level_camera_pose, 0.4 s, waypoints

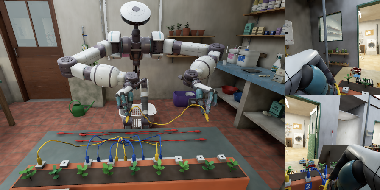R -77 378 660, 19 76 -62, -56 -43 -70, 0, tips 19 47 154, 25 68 156, 9 54 89. L 322 356 648, -15 75 -65, -64 43 64, 0, tips 19 -48 154, 24 -69 156, 9 -54 89. Base. Camera 602, 0 39 92, 100 0 0
R481594415519576438444457430000t500500500i500500500m500500500 L580589412485575435436543564000t500500500i500500500m500500500 B500500500

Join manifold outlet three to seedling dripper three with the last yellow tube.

R504598389539584462434497425000t502510497i501491497 L586591380463582457426502568000t503490498i502510497
